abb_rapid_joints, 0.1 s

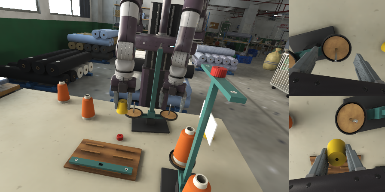R joints -9 62 20 62 0 35 1, 546 -113 134, 0 0 -100, -15 99 0, 42. L joints -14 50 31 81 0 17 0, 448 96 113, 0 0 -100, 24 97 0, 87. Torso joints 832. Base. Camera 1124 21 460, -91 -7 -42, -13 99 10
T_ROB_R: MoveAbsJ [-9.1,61.6,20.2,62.4,-0.3,35.4,0.7], vmax, fine, tool0;
T_ROB_R: g_MoveTo 42.2;
T_ROB_L: MoveAbsJ [-13.5,50.2,31.3,81.5,-0.2,16.9,-0.3], vmax, fine, tool0;
T_ROB_L: g_MoveTo 86.8;
Set_torso [832.1];
Set_base [0.0,0.0,0.0];

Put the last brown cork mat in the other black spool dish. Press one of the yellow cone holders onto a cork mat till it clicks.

T_ROB_R: g_MoveTo 32.3;
T_ROB_L: MoveAbsJ [-9.5,43.7,30.9,85.7,-0.1,19.6,-0.5], vmax, fine, tool0;
Set_base [-0.1,0.1,0.0];
